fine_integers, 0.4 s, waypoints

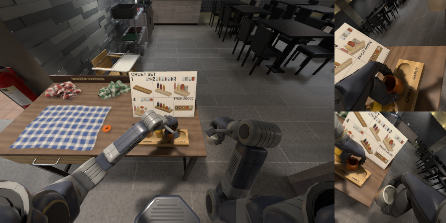R 384 -210 991, 0 0 -100, 100 0 0, 45, tips 15 12 124, 24 73 125, 5 71 125, -11 43 56, -22 42 51. L 479 -20 869, 0 0 -100, -79 61 0, 45, tips 15 -13 125, 24 -73 126, 6 -74 125, -10 -43 56, -22 -42 51. Base. Head 0 49. Camera 112 0 1460, 66 0 -75, 0 -100 0
38353,-21039,99097,-22261,-22151,-86,4518,1525,1171,12432,2442,7269,12517,548,7109,12517,-1050,4313,5563,-2212,4191,5060,47924,-1966,86870,-13795,28203,34,4479,1501,-1343,12458,2413,-7283,12557,601,-7362,12547,-993,-4315,5563,-2199,-4221,5081,0,0,0,17,8492

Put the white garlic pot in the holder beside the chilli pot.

38382,-21012,99144,-22397,-22002,6,3098,1610,3473,12129,2289,6217,12309,529,5734,12034,-1073,4345,5543,-2172,4188,5056,47924,-1966,85870,-13908,28152,55,2993,1655,-3768,12043,2288,-6233,12357,575,-6004,12083,-1005,-4341,5553,-2164,-4221,5075,-21,100,3,30,8491
